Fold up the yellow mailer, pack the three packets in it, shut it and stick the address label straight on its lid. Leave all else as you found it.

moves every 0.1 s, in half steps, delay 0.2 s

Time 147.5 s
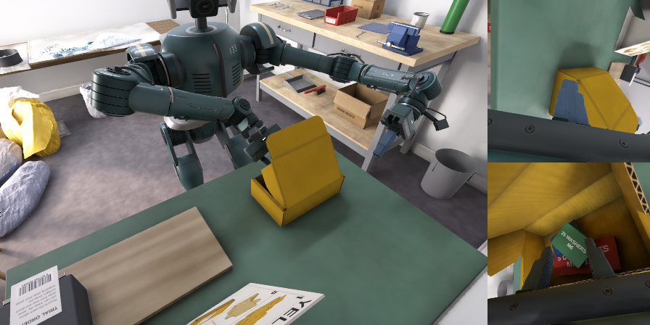C542 R529627381562564454423540451045e433561376 L586617386443567452444426464000e588596480

R465446543508496524540
R471450549514496532540
R480466544515496541540
R486476542516496545540
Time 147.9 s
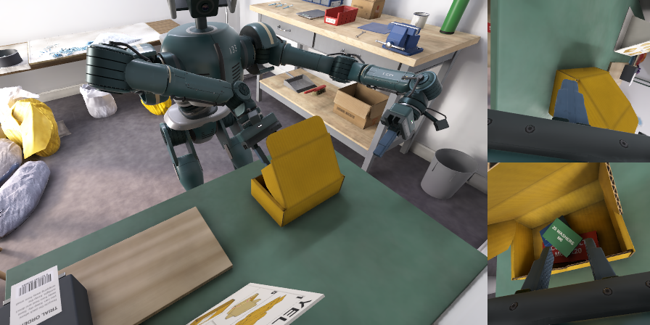C542 R521621386550572453418523448050e432550380 L586617386443567452444426464000e588596480

R487482539515496544532
R492488526510498527500
hold
R498502501501500502500
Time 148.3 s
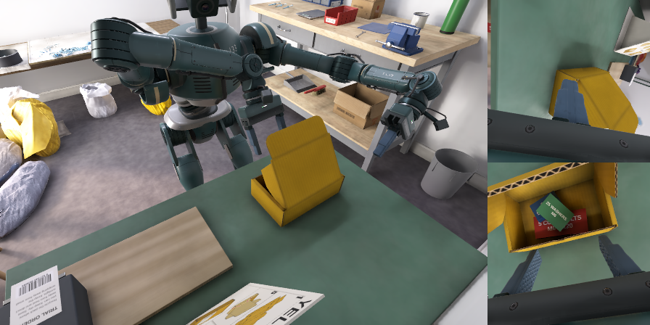C542 R517615394526589463415502447086e437543386 L586617386443567452444426463000e588596480

hold
R501506494500500503460
R498534464492506516460
R497564435487512529460
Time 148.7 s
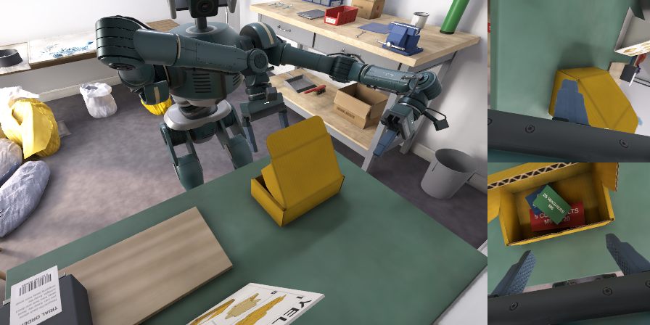C542 R517614396522591464416499446099e439543387 L586617386443567452444426464000e588596480

R500578433489510528460
R502574446492506516460
R505570456495504506460e528534494
R502584462499502506460
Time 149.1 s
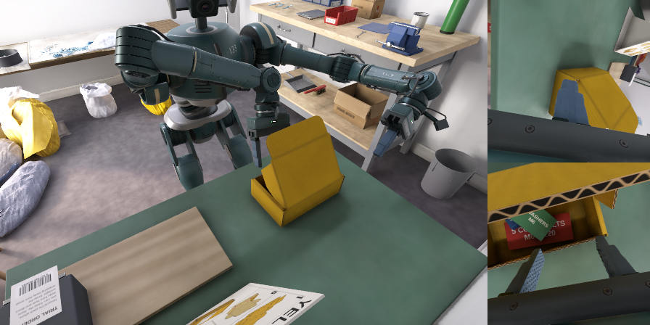C542 R517627384504590457414481452064e449549386 L586618386443567452444426463000e588595480

R499592461500502507460
R501550482500500503460
R504518492498500501468
R503518488
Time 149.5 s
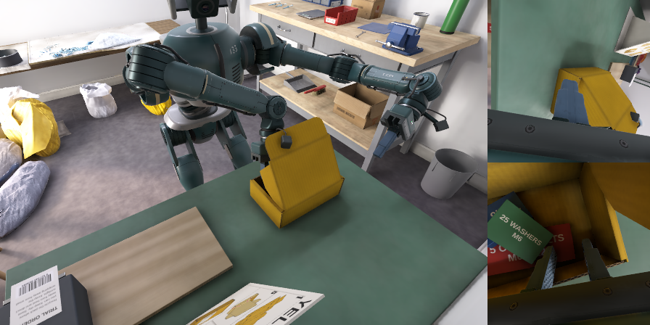C542 R518640377502590457414480453032e452555385 L586618385443567452444426463000e588596480

R501516484
R499510486 L496504495
R496494495 L480510483500502503500
R495474506498500501500 L462520468
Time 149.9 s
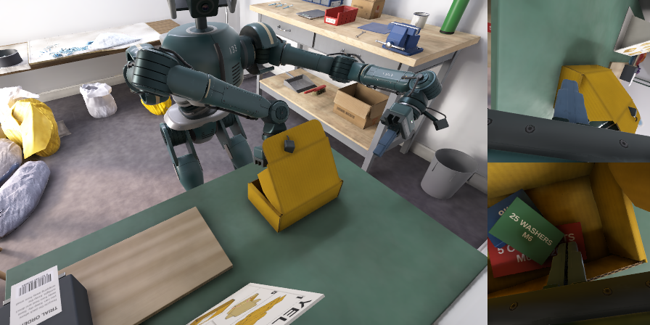C542 R520640376503590456414480453000e453557384 L586617386443567452444426464000e588596480

R490442530498496494500 L453522463498502504500
R484420549497492490500 L452520466498502504500
R482414556499492488500 L451522464499502506500
R482416556503498488540e459446515 L451524464
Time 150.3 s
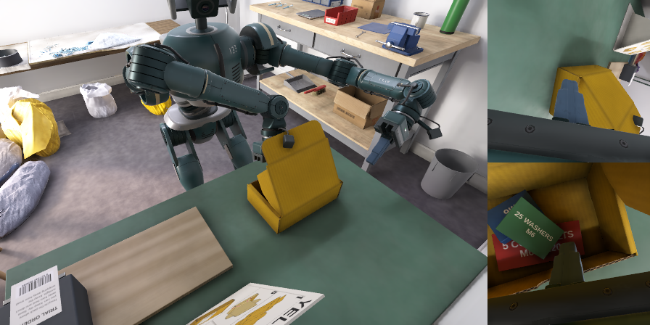C542 R519635378504590456414480452000e450553385 L579621380441565453445424465000e586598477

R482424550511520484540 L452524466498502504500
R482434546519542481540 L452524466498502504500
R482446540525552479540 L453524463499502506500
R485450536526554478540 L454522464
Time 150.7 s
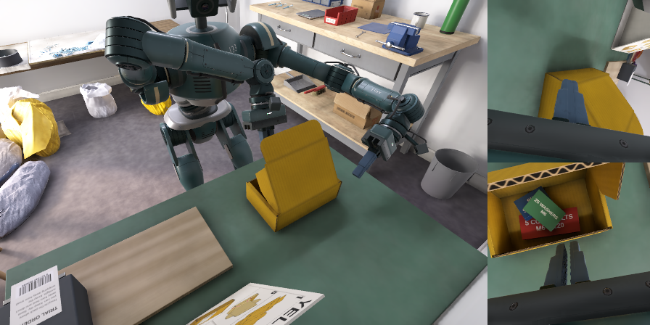C542 R515617390512590457412491454011e441542388 L569626373438563453447422466000e582601471

R486450535527556480540 L457522469500502503500
R488450531526558481540e475478513 L461520474
R492454526523558483540 L465516486500500503500
R497458520521558485540 L469510498
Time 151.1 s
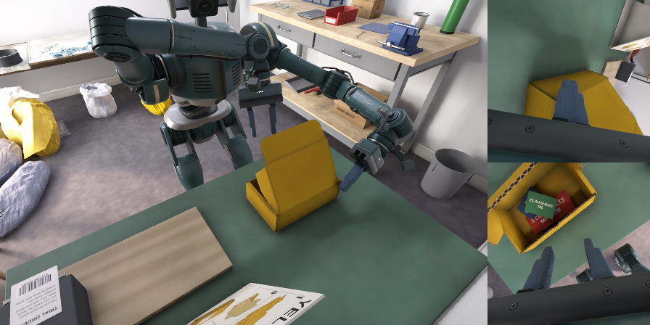C542 R511604399512595472401512499051e434537390 L558631365435561454449421467000e577604464

R502462516518560487535 L484504502
R506466511516562488500 L493502500
R509468506514562489500e507480520
R513472498514562492500e510482520
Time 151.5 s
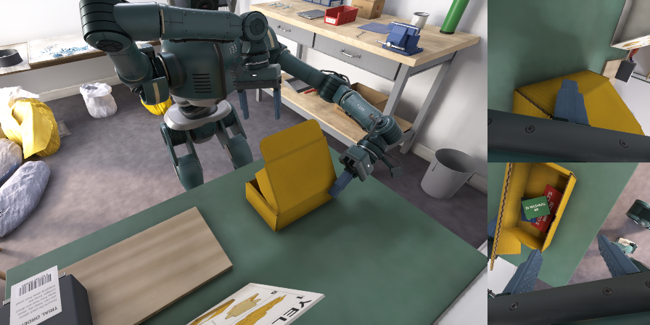C542 R511596402512597479410519539083e432534392 L552633364435560454449420468000e576606464

R519480489512556493500e516490515
R525492477511546494500e520500507
R532508456505526496500
R536520444
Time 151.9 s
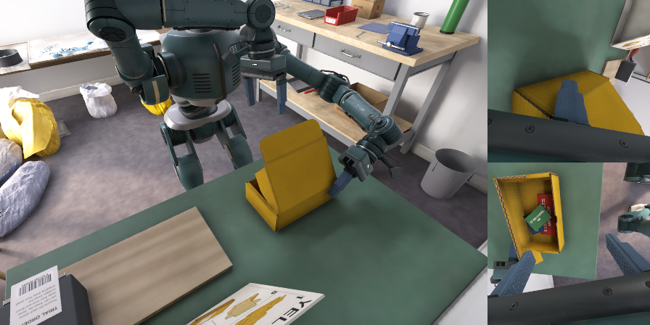C542 R513590402510598484438518576100e434531396 L552633364435560454450420468000e576606464

R523518461500500500500
hold
R500500500
hold
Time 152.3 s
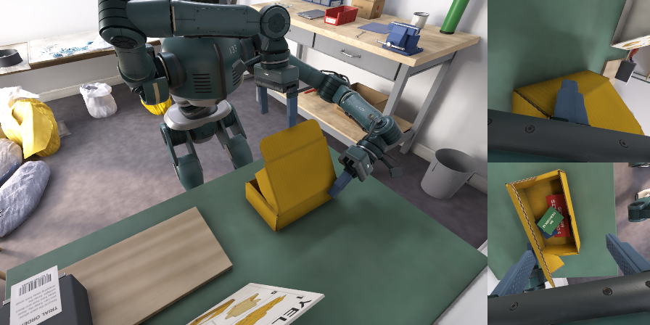C542 R520592393509599486447517583100e440534394 L552633364435560454450420467000e576606464

R499502498 L503502500
R487514489500502500500 L508502501500502500500
R475528483 L511500502500504500500
R474534499500502500500 L507500500
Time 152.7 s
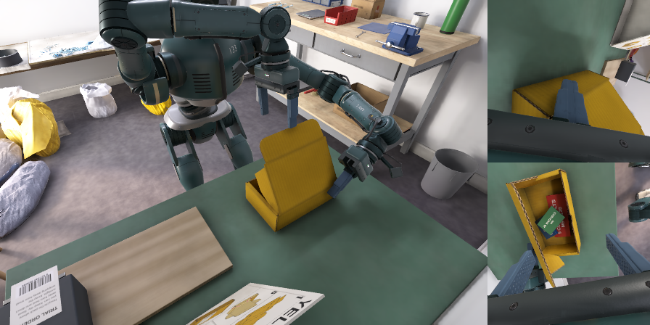C542 R520593393509599486447517583100e440534394 L552633364435560454450420468000e576606464

R478532521
R479532535
R477536537
R478540534e492494503
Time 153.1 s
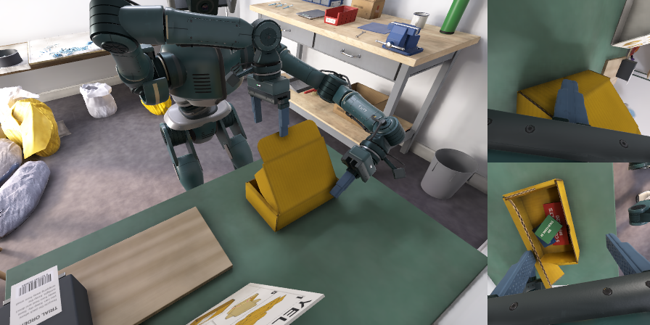C542 R514600394509598485448517584100e435535392 L554633364434560455449420469000e576606463

R481544531
R484550529
R485556526 L499500498
R487560522 L492500493
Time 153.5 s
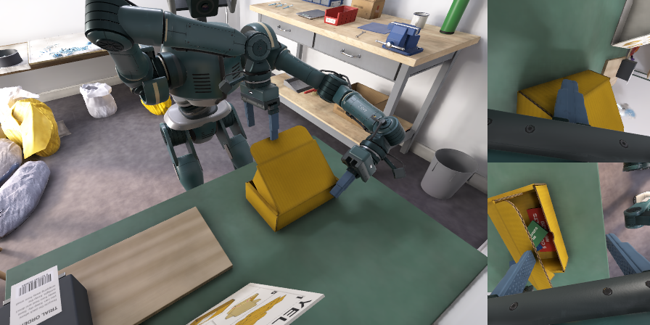C542 R510607400509598485448518584100e434534392 L554633364434560455449420468000e576606463

R489562518 L485500486
R492560513 L478500484
R494556509 L475500486
R494554509e522510499 L480500493
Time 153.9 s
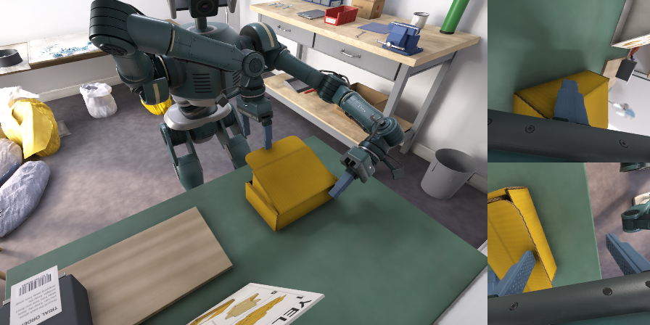C542 R507620405509598485448517584100e436537391 L552633363434560455449420468000e575605462

R496548508 L487500499
R500540500
R507534490
R513526481
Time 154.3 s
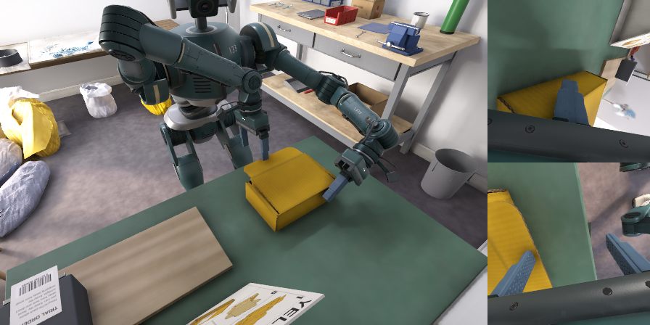C542 R506632408509598485448517584100e442540390 L548633361434560455449420469000e574606461

R513522478
R508516484
R506504491
R500478500
